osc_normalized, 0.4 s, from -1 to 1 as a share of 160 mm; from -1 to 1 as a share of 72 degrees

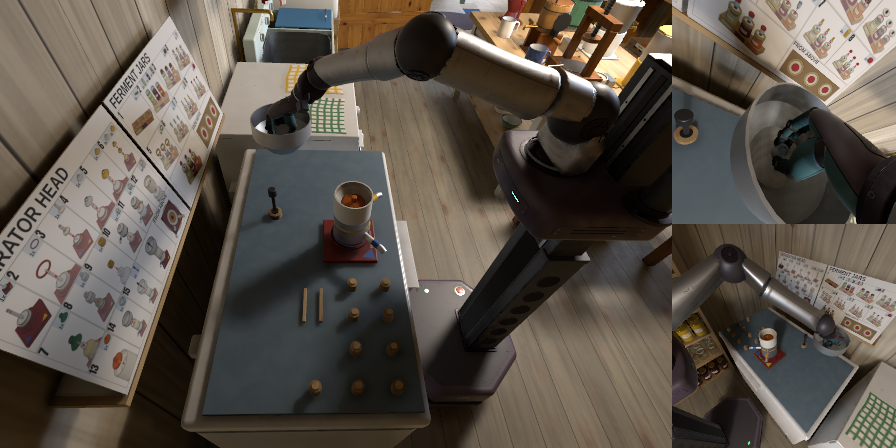R 687 -260 181, 2 0 -100, 98 -18 2, 14, tips 15 29 124, 24 57 125, 6 60 125, -10 42 57, -22 41 51. Base. Camera 562 585 801, -4 -64 -77, -100 1 4

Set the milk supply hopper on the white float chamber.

[-0.322, 0.407, 0.247, -0.003, -0.001, 0.133, 0.99, -0.006, -0.004, 0.005, 0.000, 0.000, 0.000, 0.000, 0.000, 0.000, 0.003, 0.015, -0.009, 0.000, 0.000, 0.000, 0.000, 0.000, 0.000]
